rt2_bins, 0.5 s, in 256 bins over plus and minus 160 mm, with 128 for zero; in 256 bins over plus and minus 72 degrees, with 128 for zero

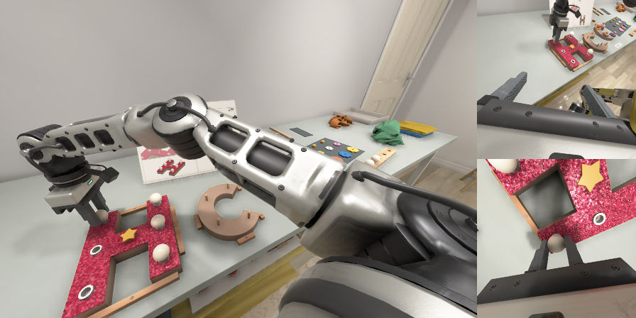R 560 6 60, 0 0 -100, -85 52 0, 31. L 348 326 221, 41 -72 -56, -87 -50 0, 110. Base. Head -44 32. Camera 105 -62 404, 61 -59 -52, -70 -72 0

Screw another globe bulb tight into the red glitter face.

0 128 128 134 127 128 128 155 128 128 128 128 128 128 0 128 128 128 128 128
